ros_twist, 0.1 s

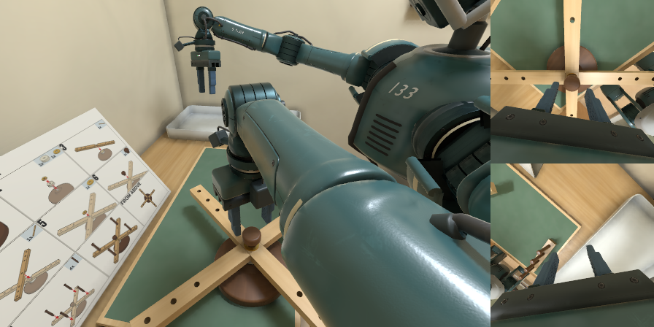R 581 -288 230, 0 21 -98, 78 -61 -13, 54. L 354 205 156, 0 -1 -100, -81 -59 0, 50. Base. Camera 314 478 474, 15 -81 -57, -99 -16 -2

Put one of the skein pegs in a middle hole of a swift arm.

right_twist: {linear: {x: 0.000, y: 0.000, z: 0.000}, angular: {x: 0.00, y: 0.00, z: 0.00}}
right_gripper: {position: 0.054}
left_twist: {linear: {x: 0.000, y: 0.000, z: 0.000}, angular: {x: 0.00, y: 0.00, z: 0.00}}
left_gripper: {position: 0.050}
cmd_vel: {linear: {x: -0.031, y: -0.041}, angular: {z: 0.00}}
